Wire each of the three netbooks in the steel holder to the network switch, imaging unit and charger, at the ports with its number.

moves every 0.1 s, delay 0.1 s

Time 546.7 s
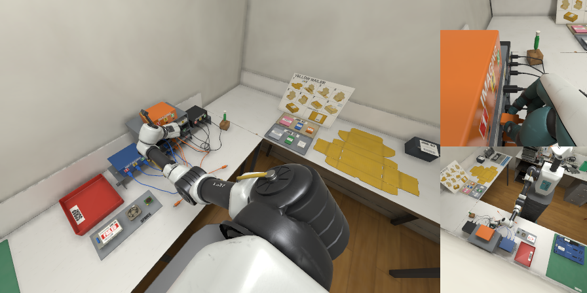C548 R430641404466580550581498558001t513538622i515562626m507545563r490543556l478542551e478609305 E450548

R493499502502502502500
hold
Rt512533481i512451469
hold
hold
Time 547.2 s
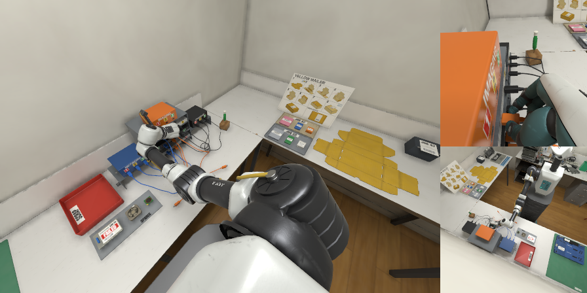C548 R430641404467578553583498556000t512539621i515563626m507545563r490543556l478542551e477608305 E450548

R497498502499493499500t512528486i510456476
R500498503497486497500t512525489i509459480
R502497504495483496500t511522490i508462481
R502497503495483496500t510522490i507464483
R502498501497489497500t510523490i507467485
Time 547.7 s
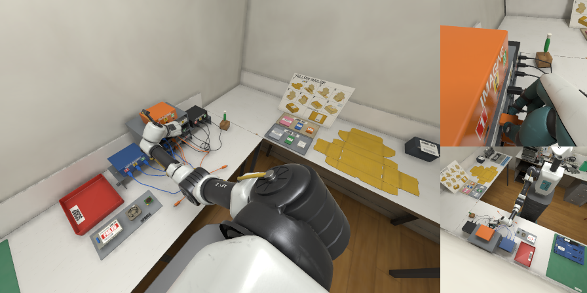C548 R431641404462583540570498571003t515535623i515560626m507545562r490543556l478542551e483612305 E450548

R503498498t508524490i506469486
R502498497500499500500i506471486
hold
Rt505525490i505472487
hold
Rt504519493i504479491
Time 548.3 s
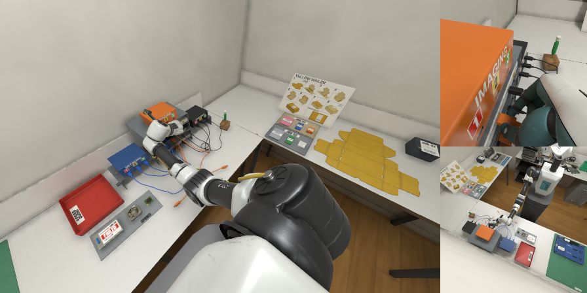C548 R433641404461584538567498574004t518533624i516559626m507545562r490543556l478542551e485613304 E450548

R499497499t501507498i500493497
R498497500t499499500i497501500
Rt499497500i495503500
R499497499t500495500i499504500
R501495497t499490500i498510499m500499505r500498504l501498503
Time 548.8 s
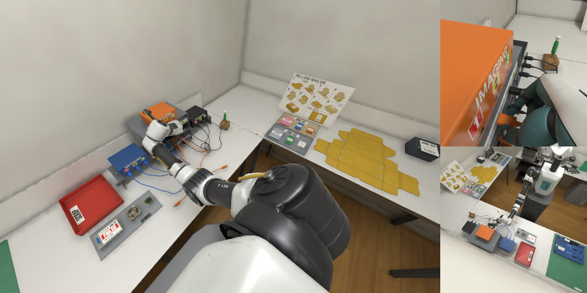C548 R432641404461584538567498574007t517531624i517561626m507545562r490543556l478542551e484613305 E450548

R503491495t498494500m500499506r500499504l500499503
R507486492i499505499m500500506r500498507l501498505
R509481491500499500500m500500506r500500504l500499503
R512482491498495501500i500499500m500500502r500501503
R514485492496491502500m499500502r500500502l500500502
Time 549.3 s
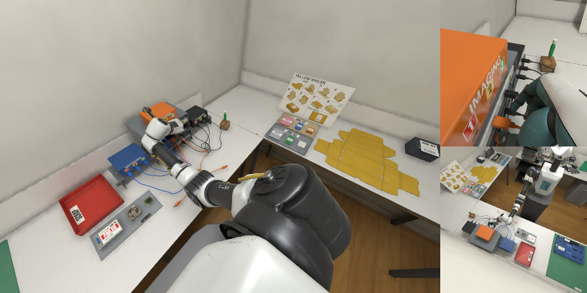C548 R435635401460584537566498575019t516524624i515570625m507544571r490541563l478540556e487616303 E450548

R514492493495486502500m499500502r500500502
R513498492495482502500m500499503
R511502490496480501500m500500502r500499501l500500502
R510502489498480501500r500499501
R509502487499480501500m500500501l501500501
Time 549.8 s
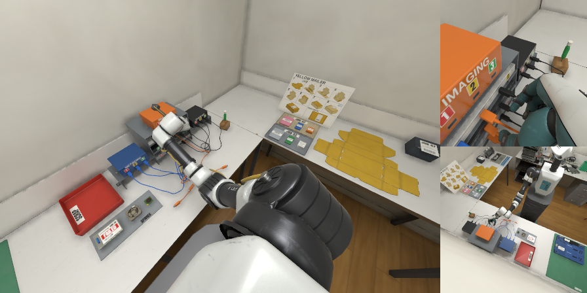C548 R440633397451585520546506589018t516524624i515570625m506543573r490541565l478540558e498620305 E450548

R510503485499480501500
R510504483500480500500
R510505482500480499500
R509507481500480499500
R509508481500480500500
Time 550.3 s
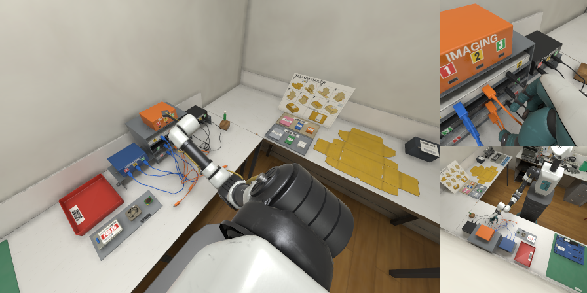C548 R445636389447585501512507599018t516524624i515570625m506543574r490540566l479540559e514624305 E450548

R509510481500480500500
R510512482500480500500
R510514482499480500500
R510516483498480500500
R509516484498480500500
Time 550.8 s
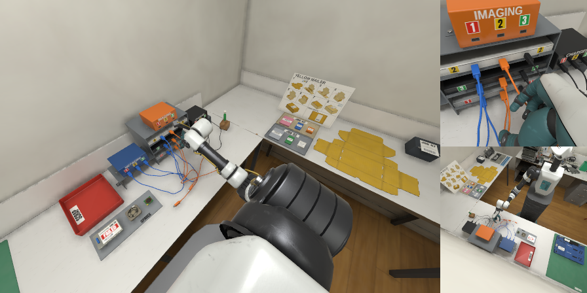C548 R450643380451585482477507597018t516524624i515570625m506543574r490540566l479540559e531624307 E450548

R509517485497480501500
R510517485497481502500
R511516486497481503500
R513516485497480503500
R513515485498480504500
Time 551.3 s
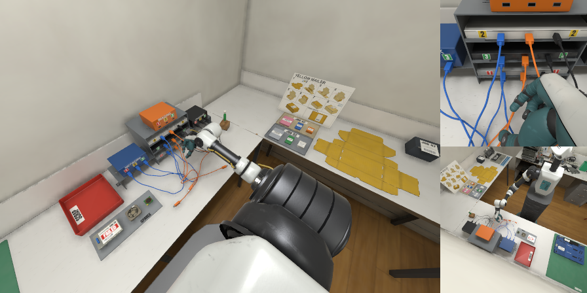C548 R455652371459582461442510581018t516524624i515570625m506543574r490540566l479540559e545618311 E450548

R514515484498481504500
R514513483499481504500
R515514481499480504500
R516515479500480505500
R517518477500480505500
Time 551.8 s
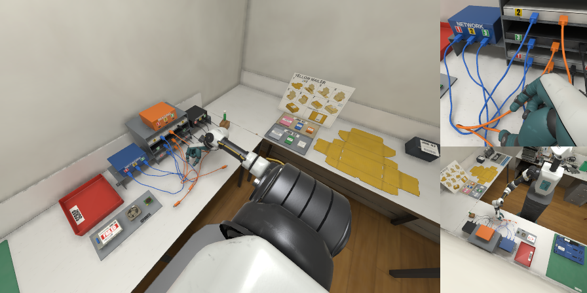C548 R463660363469579447419507559018t516524624i515570625m506543574r490540566l479540559e550615313 E450548

R517519476501481505500
R514520478501484503500
R510520481501488502500
R506517486500493501500
R503513491500496501500
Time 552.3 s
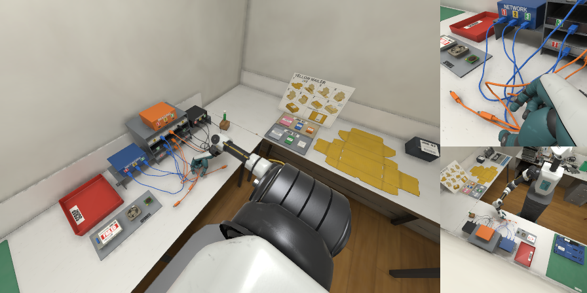C548 R471670352480578441405501533018t516524624i515570625m506543574r490540566l479540559e551616312 E450548

R501506496500498500500
hold
hold
R500499499
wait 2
R499499500
hold
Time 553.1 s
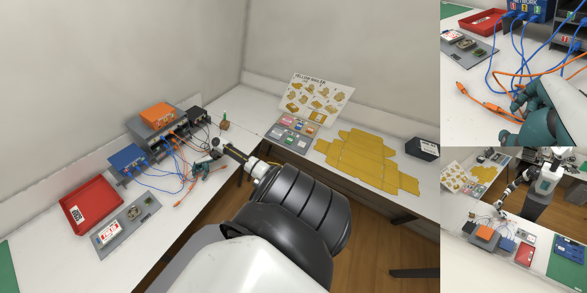C548 R472674350482578440404500529018t516524624i515570625m506543574r490540566l479540559e550617311 E450548

hold
hold
R491503493500505500500
R482507486500510500500
R478510481500512500500
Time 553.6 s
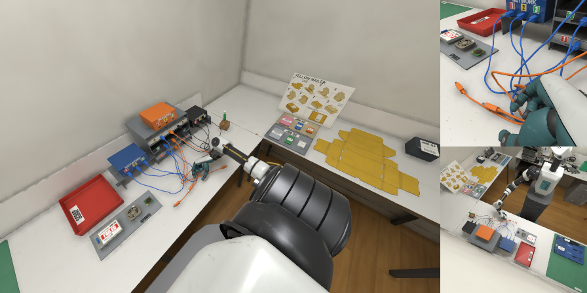C548 R470675349480578440405500531018t516524624i515570625m506543574r490540566l479540559e549618310 E450548

R479509483501512500500
R482510486500508500500
R487510490
R492508495
R496506497
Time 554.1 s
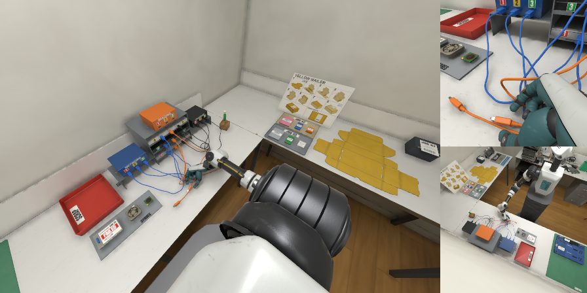C548 R461680342471577444411500546018t516524624i515570625m506543574r490540566l479540559e547624301 E450548

hold
R499500499
hold
Rt499503500i500496500
hold
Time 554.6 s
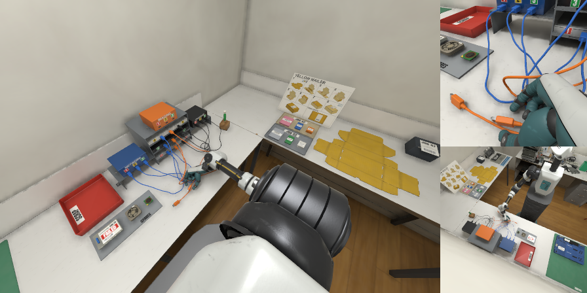C548 R460682342471577444411500546018t516524624i515570625m506543574r490540566l479540559e545625299 E450548

Rt500503500i500495500
Rt500503500i500495500
Ri500495500
Rt500503500i500495500
Rt500503500i501495500
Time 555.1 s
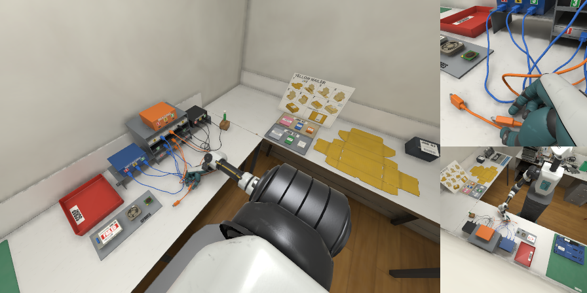C548 R460682342471577444411500546010t515528624i515563625m506543574r490540566l479540559e545625299 E450548

Rt500503500i501495500
Rt500503500i501495500
Rt500503500i500495500
Rt499503500i500495500
Rt499501501
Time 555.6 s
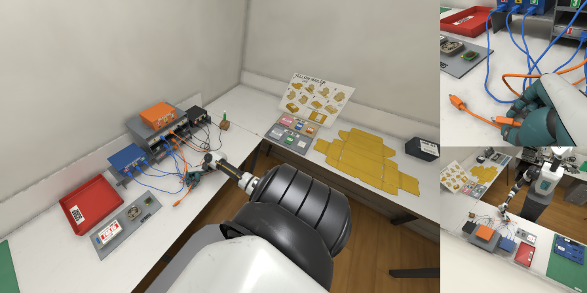C548 R460682342471577444411500546003t515532624i516556626m506543574r490540566l479540559e545625299 E450548

Rt500505499i501493498m500500499
Rt501512496i502487495m500500497r500500497l500500498
Rt502517495i503483494
Ri503484494m500500497r500500497l501500497
R500497499m500500497r500500497
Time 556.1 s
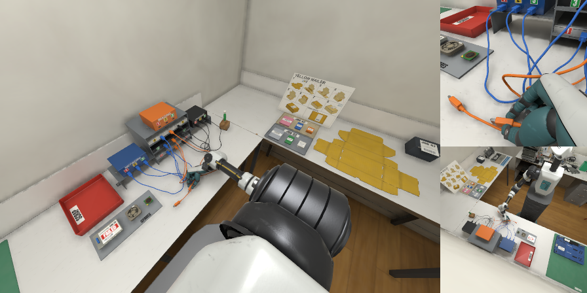C548 R460682342471577444411500546000t515533624i516553626m506543572r490540563l479540558e545625299 E450548

R500495499i502483493m500500497l501500498
R500494499t502516495m500500497r500500497l500500498
hold
Rm500500497r500501497l500500498
hold
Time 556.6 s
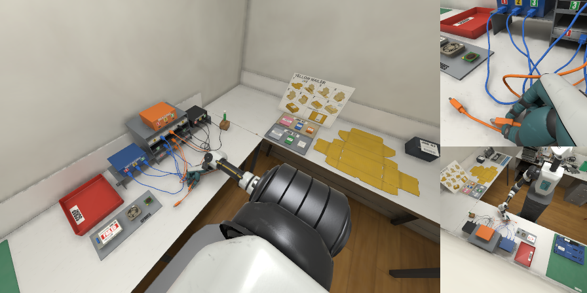C548 R460681342471578444411500545000t515533625i516553626m506543567r490540560l479540554e546625300 E450548

Rm500500497r500501498l500501498
R499492499t502523491i504477489m500501498r499501499
R500482498500499500500t503528489i505472486r499501499
R501470500i505472486m500501499l500501499
R503460502499498500500t504528489r500501499
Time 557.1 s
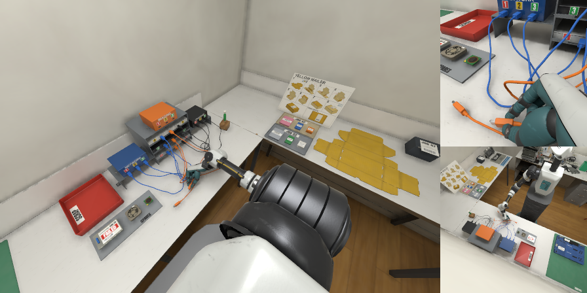C548 R460677341472577443411500545000t514534624i517552626m506544564r490542557l478541552e548624300 E450548

R504454506
R506454511498498499500
R507455515
R507456518499499499500
R507457519500499499500
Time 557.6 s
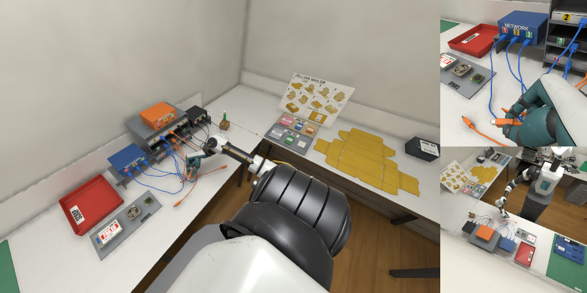C548 R463655347474577441410502543000t513534624i517552626m506545563r490542556l478542551e557614310 E450548

R507457519500499499500
R507461517500499499500
R506467515
R503477510500500499500
R501488504
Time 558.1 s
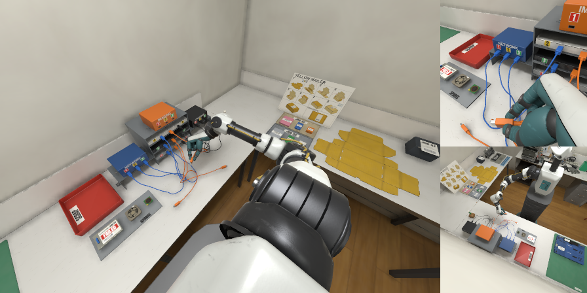C548 R467636356476577441409503541000t513534624i517552626m506545563r490542556l478542551e563599323 E450548

hold
hold
hold
B503502501
B511506505
B519511509
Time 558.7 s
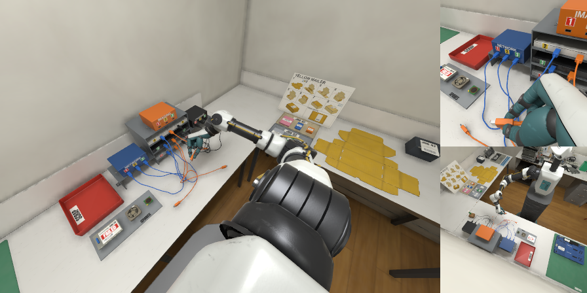C548 R467634356476577441409504542000t513534624i517552626m506545563r490542556l478542551e563597324 E450548

B520512510
B513508507
hold
hold
hold
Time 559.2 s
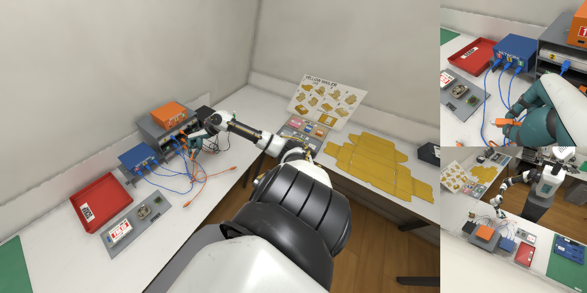C548 R468635356477577441409505542000t513534624i517552626m506545563r490542556l478542551e567597323 E450548

hold
hold
hold
hold
hold
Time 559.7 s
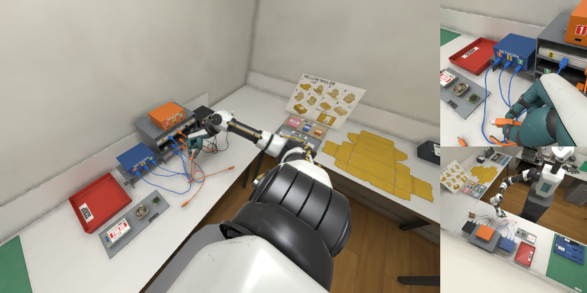C548 R467635356476577441409504542000t513534624i517552626m506545563r490542556l478542551e563597324 E450548

hold
hold
hold
R499498502498503499500
R498498506496506497500
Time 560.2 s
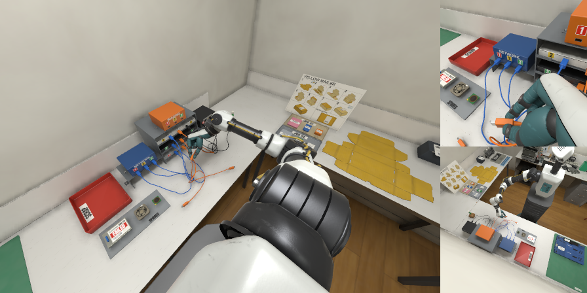C548 R467635356476577441409504542000t513534624i517552626m506545563r490542556l478542551e563597324 E450548

R498497512494510495500
R499497515492513492500
R500497515491515491500
R500498514491515491500
R500497513491515491500
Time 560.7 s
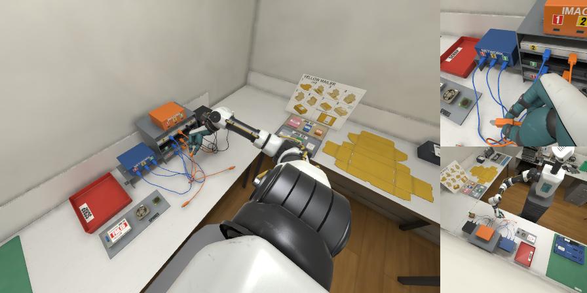C548 R467634362473573437419518556000t513534624i517552626m506545563r490542556l478542551e560599325 E450548

R500497511490515491500
R500497510490515492500
R500497509490515492500
R500497509490515492500
R500497508489515493500
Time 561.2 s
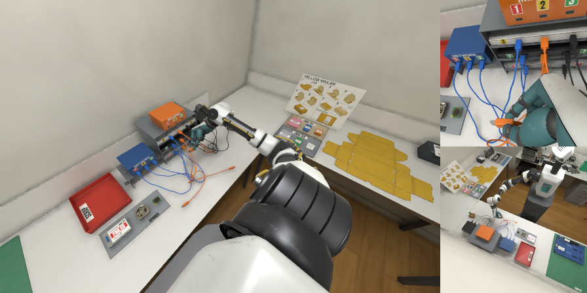C548 R467633368466566433441540570000t513534624i517552626m506545563r490542556l478542551e556600326 E450548

R500497508489515494500
R500497509488515494500
R500497509488514494500
R499497509488514495500
R498498509488515495500
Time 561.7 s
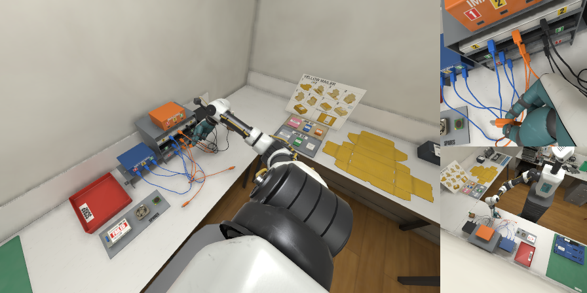C548 R467632373454556431465560572000t513534624i517552626m506545563r490542556l478542551e551601327 E450548

R498498510488515496500
R498498510487514496500
R498497510487514496500
R496497510487514497500
R496497510487514497500
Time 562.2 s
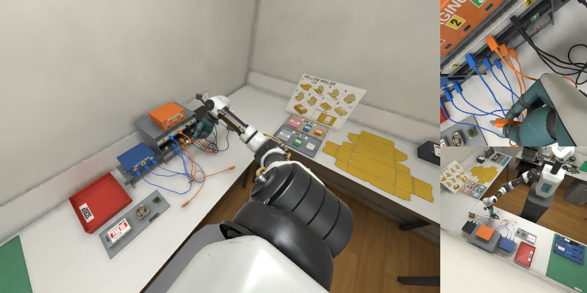C548 R465631379440544433488578562000t513534624i517552626m506545563r490542556l478542551e545602329 E450548

R495498509487515498500
R495497509487515498500
R494497509487515499500
R494496508487514499500
R494497507487514499500
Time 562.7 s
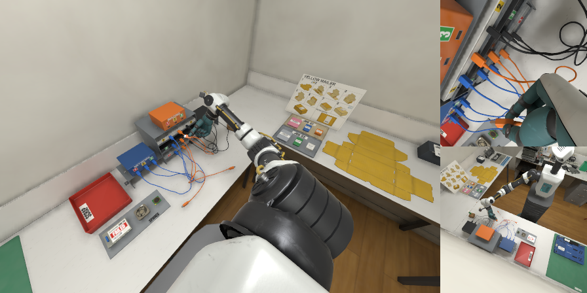C548 R463630385425531442504590543000t513534624i517552626m506545563r490542556l478542551e539602331 E450548

R494496507487515500500
R493496507487515501500
R493496507487515501500
R493496507487515501500
R492496508487515502500
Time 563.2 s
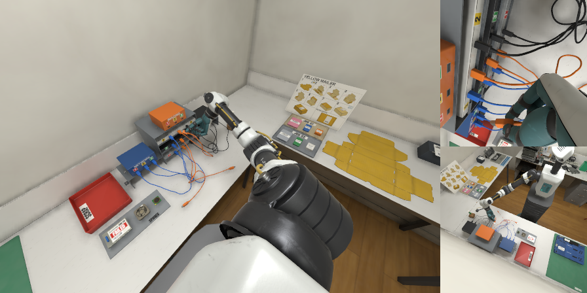C548 R459628390412519457512598518000t513534624i517552626m506545563r490542556l478542551e536601332 E450548

R492496510487515503500
R491497511488514503500
R490498512490512502500
R489499512493509502500
R490500511496506501500
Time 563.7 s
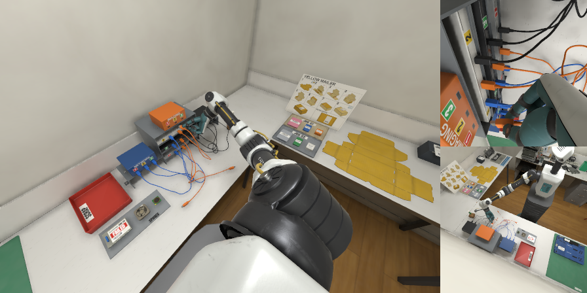C548 R453627397403507479509599492000t513534624i517552626m506545563r490542556l478542551e530600333 E450548

R491501508498504501500
R494500504
R498499500500501500500
hold
hold
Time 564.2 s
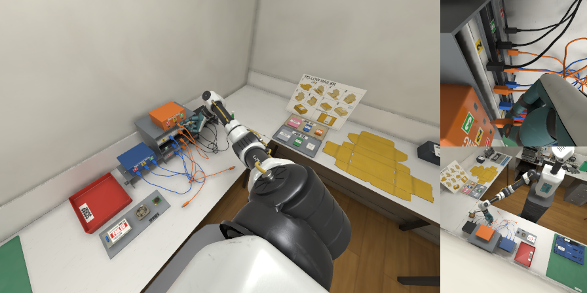C548 R450628401402505483507599488000t513534624i517552626m506545563r490542556l478542551e526599334 E450548

hold
hold
R500497498
R500497497
hold
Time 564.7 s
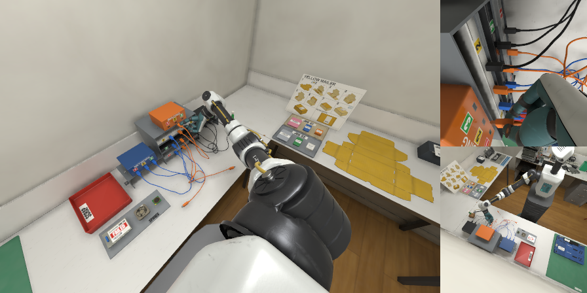C548 R450628401402505483507599488000t513534624i517552626m506545563r490542556l478542551e526599334 E450548

hold
hold
R499497499497501499500
R498497500495502498500
R497497500494502498500
